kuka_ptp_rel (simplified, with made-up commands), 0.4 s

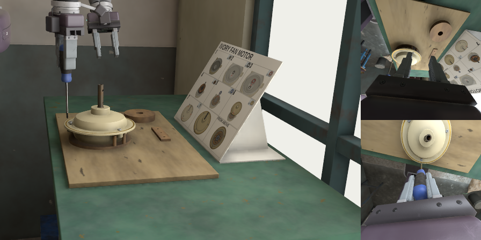R joints -41 8 40 112 1 21 -164, 281 2 1036, -1 0 -100, 40 -92 -1, 27. L joints 23 4 73 65 35 50 -139, 418 233 1029, 8 -44 -89, 100 0 9, 42. Torso joints 837. Base. Camera 199 -1208 1238, 29 92 -27, 96 -29 6

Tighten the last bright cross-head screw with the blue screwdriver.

R: PTP_REL {A1 0.13, A2 1.15, A3 0.08, A4 -0.98, A5 0.09, A6 -0.18, A7 0.60}
R: GRIP(0.0)
L: PTP_REL {A1 0.01, A2 0.05, A3 -0.02, A4 -0.04, A5 -0.01, A6 0.02, A7 0.01}
